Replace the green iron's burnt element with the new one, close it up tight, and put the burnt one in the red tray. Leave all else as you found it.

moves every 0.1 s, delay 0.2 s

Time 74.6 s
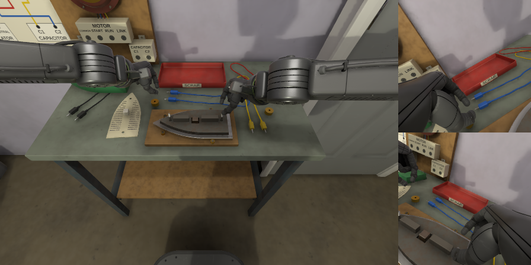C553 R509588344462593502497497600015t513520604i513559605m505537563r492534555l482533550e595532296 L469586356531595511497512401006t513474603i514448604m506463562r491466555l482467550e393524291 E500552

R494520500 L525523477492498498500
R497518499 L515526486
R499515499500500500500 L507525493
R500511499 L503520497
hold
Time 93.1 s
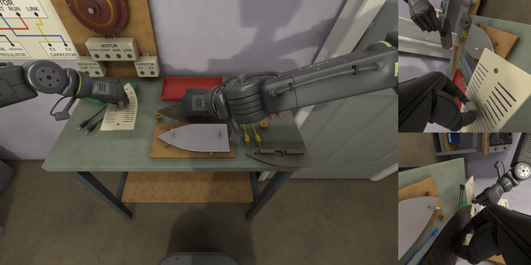C553 R493589344501571570400500500006t513526604i513552605m505537553r492535547l482535543e584527302 L436597359497585552400500493004t513473604i514449605m505462553r492465548l482466544e376542275 E500552

R515506514501504500500 L516499495500490500500
R524510523500505500500 L525499493500484500500e507486509
R531513530500507501500 L532498491500479500500e510489514
R537516536500508501500 L538498490500475500500
R541518540500509500500 L542497490501471499500
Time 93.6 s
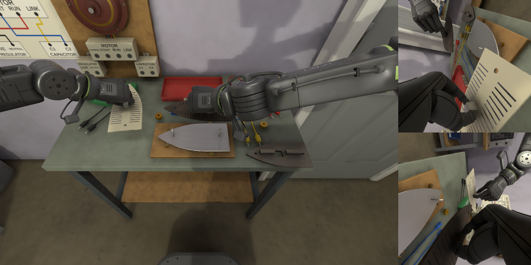C553 R498591349503571570400500504006t513526604i513552605m505537553r492535547l482535543e586529301 L441597358490585551402500481004t513473604i514449605m505462553r492465548l482466544e377539277 E500552

R543520543500510500500 L544497491501468498500
R544520544500510500500 L545497492502467498500
R544520544500510500500e504511500 L545497492502467498500e542502545
R544519544500510500500e501510502 L546497491502467498500e552495547
R544519544500510500500e498511504 L545497490501467498500e561488546
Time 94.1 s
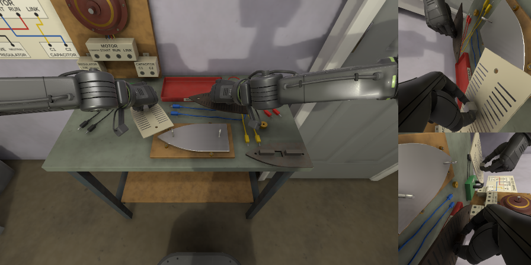C553 R515599366512571569402500518006t513526604i513552605m505537553r492535547l482535543e591535300 L457597353470585542418500442004t513473604i514449605m505462553r492465548l482466544e385539288 E500552

R544519544500510500500e495512506 L545498489501467498500e571483543
R544519544501510500500e491512508 L545498489500467499500e580470536
R543519544501511500500e487513510 L544499490500467499500t502487496r500499499l500499499e592454525
R543518544501510500500e483513512 L542498491500468500500e598448513
R542518543500510500500e479514514 L539498491501468500500e596453501
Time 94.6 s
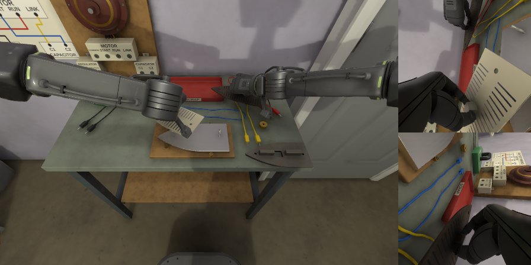C553 R534608385522572566405500531006t513526604i513552605m505537553r492535547l482535543e590539301 L476597349456586525454502411004t513473604i514449605m505462553r492465548l482466544e410534306 E500552

R539517540500509499500t502514496i502487496r499501499e474513516 L533501492501471499500e585469495
R535516537500509499500e470513517 L527506493501474499500e570484493
R530513533501508499500e468513516 L520514495501482499500e550500497
R525510528501507500500e468514515 L515520496e533511501
R519507523501505500500e471514511 L509522497
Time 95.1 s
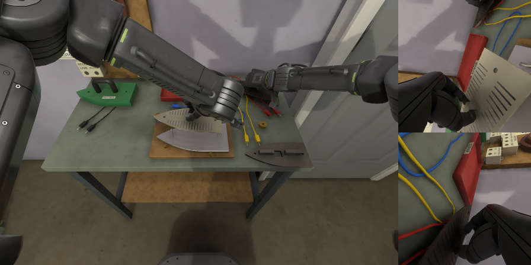C553 R551617403531572562410500544005t513527604i514552605m505537553r491536547l482535543e582543306 L490598345449586505495503400004t513473604i514449605m505462553r492465547l482465543e446517308 E500552

R514505517501504500500e479516509 L505519497
R508502510e486513506 L501512498
Re492508502
hold
hold
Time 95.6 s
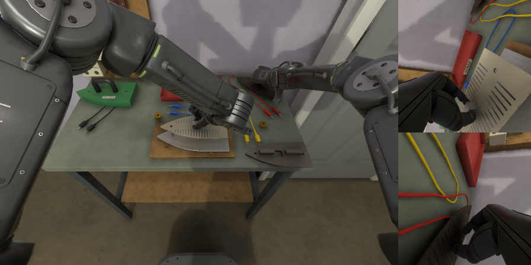C553 R559619411534572561413499550005t514527604i514552605m505537553r491536547l482535543e572548310 L493606344449586502500503400004t513473604i514449605m505462553r492465547l482465543e456521308 E500552

hold
hold
R499499498
hold
R498499497 L498499499
R497499497 L497500499
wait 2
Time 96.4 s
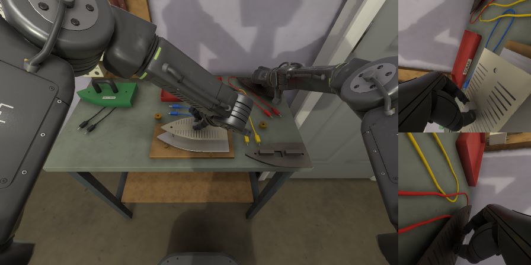C553 R559620411534572561413499550005t514527604i514552605m505537553r491536547l482535543e572549310 L493606344450586503500503400004t513473604i514449605m505462553r492465547l482465543e456522308 E500552

hold
R499501498499500499500 L500501498
R500504498 L500503498500500499500e497507503
R500507498 L500504499
R500508498 L499505499
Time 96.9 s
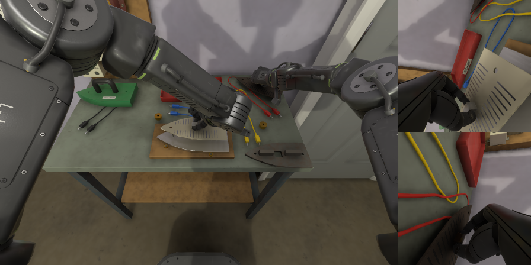C553 R559620411535572560413500550005t514527604i514552605m505537553r491536547l482535543e572549310 L493607344450586503500503400004t513473604i514449605m505462553r492465547l482465543e456522309 E500552

R499508498 L499505499
R499507498 L499505499
R499504498 L499505499
L499505499
hold
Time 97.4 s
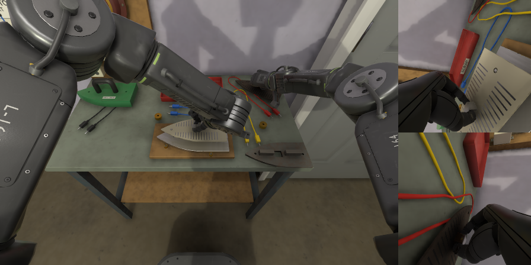C553 R559624411535572560413501550005t514527604i514552605m505537553r491536547l482535543e571552311 L493609344450587502500503400004t513473604i514449605m505462553r492465547l482465543e455524309 E500552

hold
hold
hold
Rt500507498i500493498 L499505499
Rt500499500i500499500 L499510499
Ri500501500 L499515499
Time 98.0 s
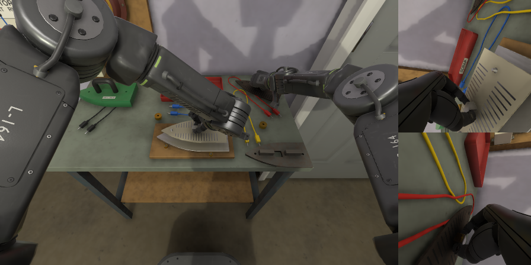C553 R559624411535572560413501550005t514527604i514552605m505537553r491536547l482535543e571553311 L493610344450587502500503400004t513473604i514449605m505462553r492465547l482465543e456525310 E500552

Rt500499500i501502500 L499516500e499517505
Rt500499500i500502500 L499515499
Rt500497500i500503500 L499513499
Rt500493500i500506500m500499504r500499503l500500501 L499508499501501500500
Rt499493500m500499506l500498504 L499504499
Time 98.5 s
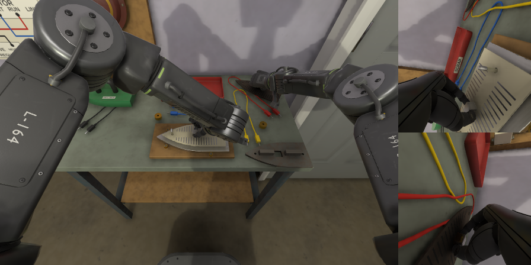C553 R559624411535572560413501550009t514525604i514555606m505537553r491536547l482535543e571553311 L493616344450587502500503400004t513473604i514449605m505462553r492465547l482465543e456530311 E500552

Ri499504500m500499507r500499506
Rm500500505r500499505l500499502 L499500499500500499500
Rm500500504r500500503l501500501
Rr500500502l501500501
Rt500503500i500496500r500500502l501500503 L499500499500500500500t501493498i500506498
